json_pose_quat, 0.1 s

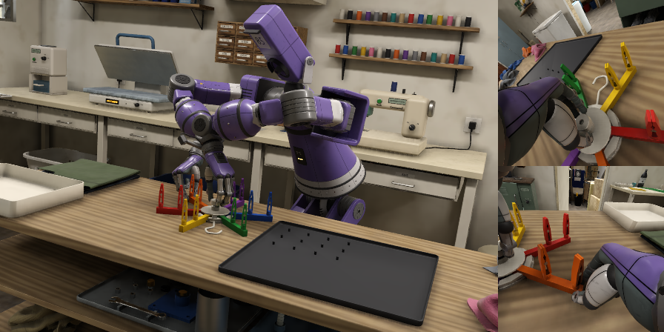R 511 2 15, 4 45 -89, 100 -10 0, 2, tips 15 34 124, 16 58 125, 6 44 67, -10 36 61. L 530 165 53, 0 0 -100, -5 -100 0, 34, tips 15 -22 124, 24 -71 125, 6 -71 125, -10 -40 66. Base. Camera 1404 1348 489, -63 -75 -22, -78 62 9
{"right": {"position": [0.511, 0.002, 0.015], "rotation": [0.158, -0.720, -0.653, -0.172], "gripper": 0.002, "thumb": [0.015, 0.034, 0.124], "index": [0.016, 0.058, 0.125], "middle": [0.006, 0.044, 0.067], "ring": [-0.010, 0.036, 0.061]}, "left": {"position": [0.530, 0.165, 0.053], "rotation": [0.001, 1.000, -0.027, 0.002], "gripper": 0.034, "thumb": [0.015, -0.022, 0.124], "index": [0.024, -0.071, 0.125], "middle": [0.006, -0.071, 0.125], "ring": [-0.010, -0.040, 0.066]}, "base": [0.000, 0.000, 0.000]}

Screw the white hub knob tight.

{"right": {"position": [0.511, 0.002, 0.016], "gripper": 0.000, "thumb": [0.016, 0.049, 0.119], "index": [0.018, 0.044, 0.120]}, "left": {"gripper": 0.033, "thumb": [0.015, -0.023, 0.124], "index": [0.024, -0.069, 0.125], "middle": [0.006, -0.070, 0.125], "ring": [-0.010, -0.040, 0.065]}}
